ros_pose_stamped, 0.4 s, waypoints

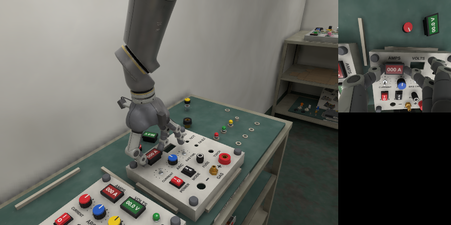R 582 153 84, 1 -6 -100, 0 -100 6, 46, tips 0 -37 176, 30 95 176, 0 33 178, -30 94 176. Base. Camera 179 510 501, 60 -65 -48, -75 -66 -5
pose: {position: {x: 0.5816, y: 0.1535, z: 0.0842}, orientation: {x: 0.999, y: 0.001, z: 0.004, w: 0.031}}
gripper: {position: 0.0461}
thumb: {thumb_x: 0.0000, thumb_y: -0.0366, thumb_z: 0.1756}
index: {index_x: 0.0303, index_y: 0.0948, index_z: 0.1760}
middle: {middle_x: 0.0000, middle_y: 0.0328, middle_z: 0.1775}
ring: {ring_x: -0.0303, ring_y: 0.0943, ring_z: 0.1759}
base: {forward: 0.0000, left: 0.0000, turn_left: 0.000}

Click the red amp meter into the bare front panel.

pose: {position: {x: 0.5818, y: 0.1536, z: 0.0799}, orientation: {x: 1.000, y: 0.000, z: 0.005, w: 0.031}}
gripper: {position: 0.0491}
thumb: {thumb_x: 0.0000, thumb_y: -0.0386, thumb_z: 0.1756}
index: {index_x: 0.0303, index_y: 0.0947, index_z: 0.1761}
middle: {middle_x: 0.0000, middle_y: 0.0339, middle_z: 0.1776}
ring: {ring_x: -0.0303, ring_y: 0.0944, ring_z: 0.1758}
